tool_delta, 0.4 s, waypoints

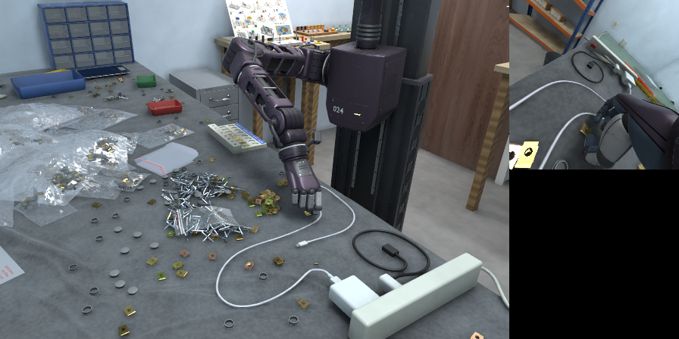R 119 502 787, 0 100 1, 36 0 -93, 12, tips 14 22 90, 15 57 92, 5 36 62, -9 34 55, -18 33 50. Base. Camera 512, 0 45 89, 100 -1 0

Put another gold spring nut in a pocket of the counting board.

R502500514500499497501t500500500i500500499m500500499r500500500l500500500
